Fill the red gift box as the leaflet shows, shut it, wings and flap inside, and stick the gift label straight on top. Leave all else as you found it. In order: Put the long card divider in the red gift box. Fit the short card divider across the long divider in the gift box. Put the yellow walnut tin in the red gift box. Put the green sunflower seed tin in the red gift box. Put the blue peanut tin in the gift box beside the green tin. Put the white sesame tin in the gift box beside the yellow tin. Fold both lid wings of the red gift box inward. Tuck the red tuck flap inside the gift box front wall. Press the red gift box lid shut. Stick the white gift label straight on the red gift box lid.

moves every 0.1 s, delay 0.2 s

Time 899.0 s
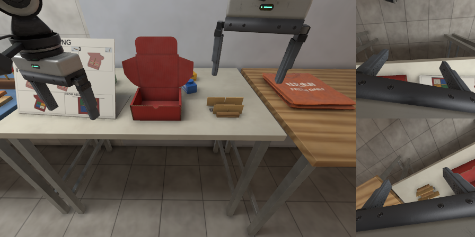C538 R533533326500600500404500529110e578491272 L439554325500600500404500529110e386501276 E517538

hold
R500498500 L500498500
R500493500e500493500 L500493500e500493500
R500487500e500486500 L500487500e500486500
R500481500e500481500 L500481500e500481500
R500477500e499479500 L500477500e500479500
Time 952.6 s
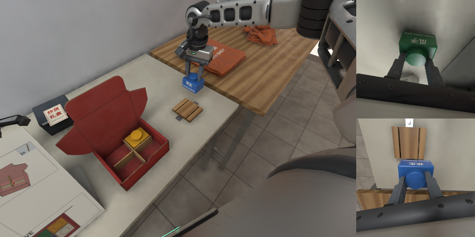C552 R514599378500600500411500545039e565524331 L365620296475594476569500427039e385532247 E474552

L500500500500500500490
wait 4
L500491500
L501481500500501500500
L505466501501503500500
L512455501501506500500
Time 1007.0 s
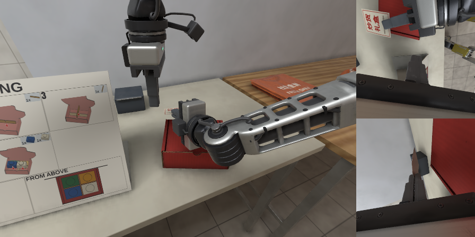C536 R499565347459527587507596474000e586518297 L488546329500600499498499400000e428491289 E500536

R517507484506507504500e500516502 L536520534
R505503495 L541525522
L538522512
L528517507
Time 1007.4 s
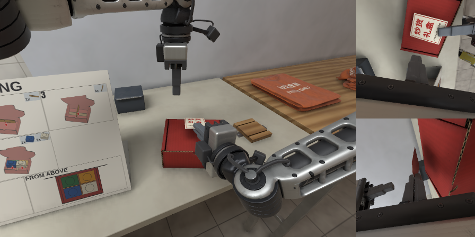C536 R512567335468517593500598482000e593525295 L501551349500600499498499400000e450501297 E500536

R500500500 L514509504
L505503501
hold
hold
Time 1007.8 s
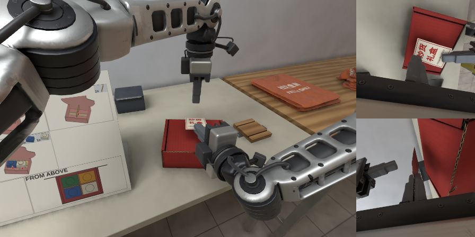C536 R512568334468517593500598483000e592525295 L513559352500600500497500400000e466510298 E500536

R500502500 L500505499
R500505500 L499511497
R500509500 L499519495
R500511500 L500524494
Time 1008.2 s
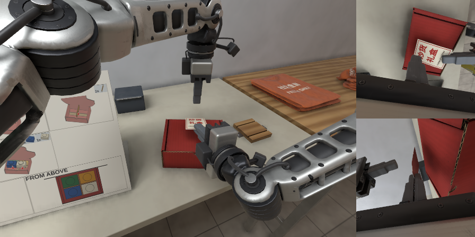C536 R512568334468516593500598483000e593525295 L513559352500600500498500400000e465510298 E500536

R500512500500499500500 L500526494
R500512500e504514499 L500525494
R500509500e504513499 L499522494
R501506500e503511499 L500519495
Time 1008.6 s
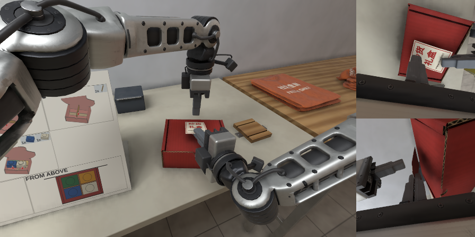C536 R512572334468516593500598483000e592529296 L513569350500600500498500400000e460512300 E500536

L500516498
R500501500 L500513500
L499509500
L500506500
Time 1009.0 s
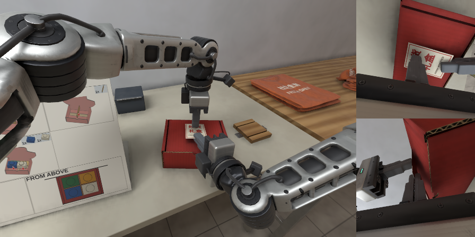C536 R512576334467517593500598483000e594534295 L513578348500600500498500400000e458514301 E500536

L500505500
hold
hold
R500500500500500500512
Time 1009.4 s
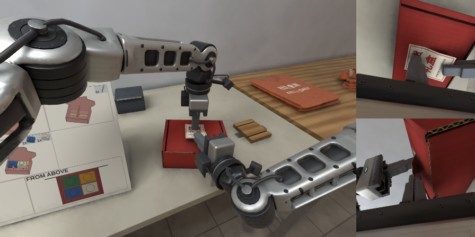C536 R512576335467516593500598483000e594534295 L513580348500600501498501400000e458515302 E500536

hold
hold
hold
R501499498
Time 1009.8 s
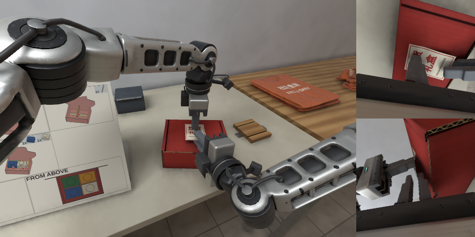C536 R512576334467516593500598483012e593534295 L513580348500600501498501400000e458515302 E500536

R503498493
R507496487 L500503500
R511494485500499500500 L500498499
R520490490500497500500e533501476 L500494494
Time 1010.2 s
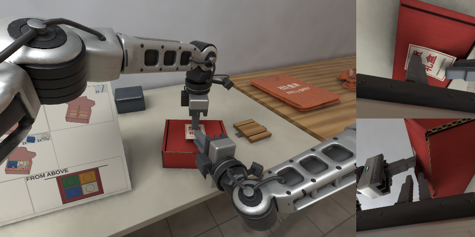C536 R513575333467516593500598483012e594534295 L513580348500600501498501400000e458515302 E500536

R532485501500496500500e553501454 L500492485e492485497
R541482512500495500540e558495439 L500497482
R544478519500494500540e549494432 L499505486
R546477524500495500540 L499509492
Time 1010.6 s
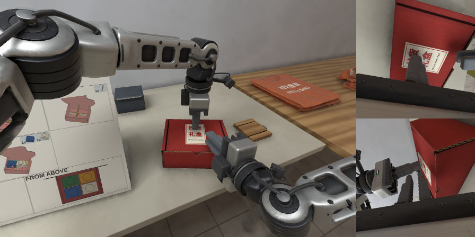C536 R522571329464517592501598482012e608533284 L513578345500600500498500400000e456512301 E500536

R548476528500495500519 L500508497
R542478526500496500500 L500503500
R532483520500497501500 L500497500
R520489512 L500494494
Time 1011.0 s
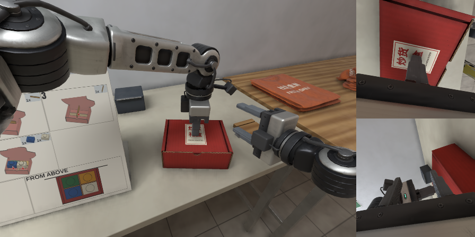C536 R542561340457517589502598483060e625531256 L512580341500600501498501400000e454510301 E500536

R509495505500499500500 L500492485
L500497482
L500505486
L499509492
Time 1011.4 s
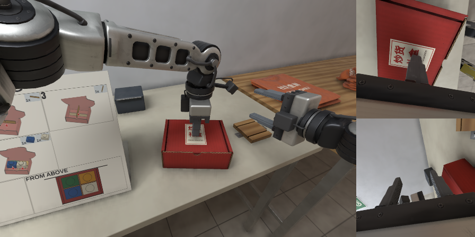C536 R552555346454516587502598483060e628531249 L512578338500600500498500400000e452508300 E500536

L500509497
L500506499
L500505500
hold
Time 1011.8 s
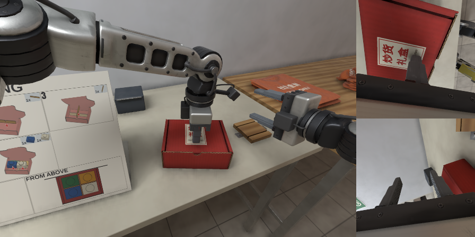C536 R552555346454516587502598483060e628531249 L512580334500600501498501400000e451507300 E500536

hold
hold
hold
R500501501
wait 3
L500499500
L500490500
L500476498
L500464494500500500540
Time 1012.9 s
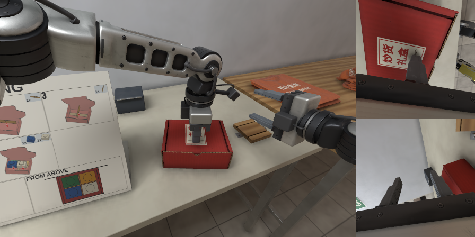C536 R552556346454516587502598483060e628531249 L512580333500600500498500400000e451507300 E500536

L500458488500500500540
L500455483500500500540
L499455479499500500540
L499457479499500500540e495476485
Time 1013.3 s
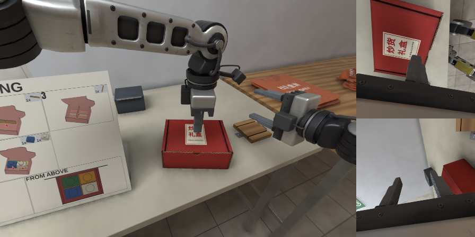C536 R552556346454516587502598483060e628531249 L512566331500600501498501400000e449501297 E500536

L499466484500500500536
L500477489
L500489495
L500497499
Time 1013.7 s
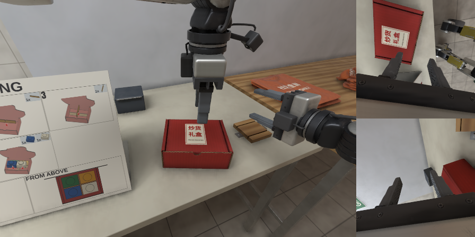C536 R552555346454516587502598483060e628531249 L512548322500600501498501400060e446490291 E500536

hold
hold
hold
hold
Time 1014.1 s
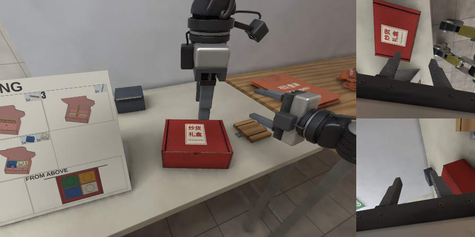C536 R552555346454516587502598483060e628531249 L512545321500600500498500400060e446489290 E500536

hold
hold
hold
hold
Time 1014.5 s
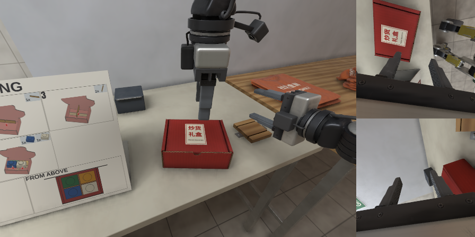C536 R552555346454516587502598483060e628531249 L512545321500600500498500400060e446489291 E500536

hold
hold
hold
hold
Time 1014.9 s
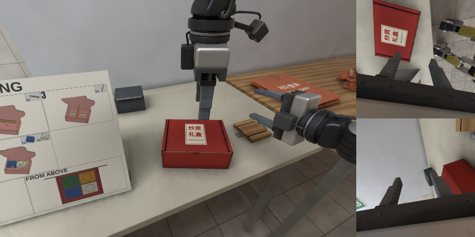C536 R552555346454516587502598483060e628531249 L512545321500600500498500400060e446489291 E500536

done
